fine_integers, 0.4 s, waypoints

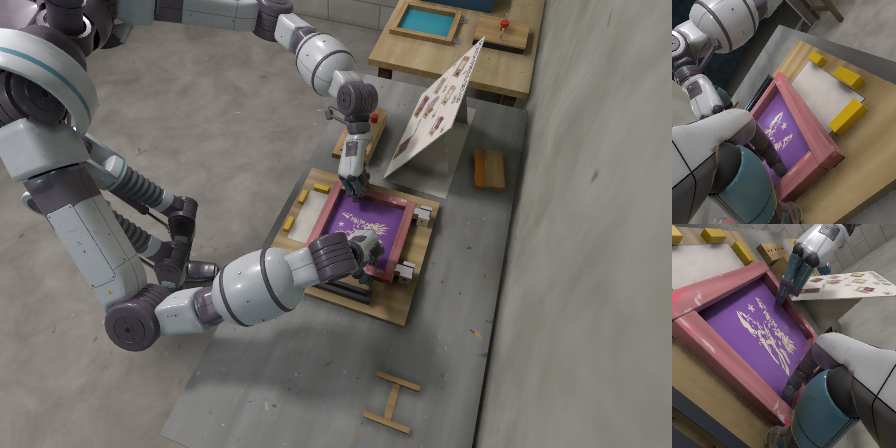R 760 -350 44, 34 -12 -93, 34 94 1, 23, tips 22 29 153, 22 91 155, 9 54 90. L 745 -98 44, 34 -12 -93, 32 95 -1, 22, tips 22 -29 153, 22 -88 155, 9 -56 88. Base. Camera 672 -872 997, 0 57 -82, 100 0 0
76002,-34979,4360,4840,27391,-800,2298,2207,2901,15301,2182,9078,15452,887,5401,8980,74482,-9769,4380,4513,27372,-962,2224,2166,-2894,15323,2221,-8758,15453,874,-5558,8767,0,0,0

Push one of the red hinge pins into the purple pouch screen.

75896,-34671,7875,4954,27300,-805,2022,2159,3007,15301,2182,8678,15452,887,5401,9280,74440,-9479,7917,4513,27368,-960,2031,2164,-2923,15324,2188,-8709,15450,878,-5477,9315,-3,-19,-3
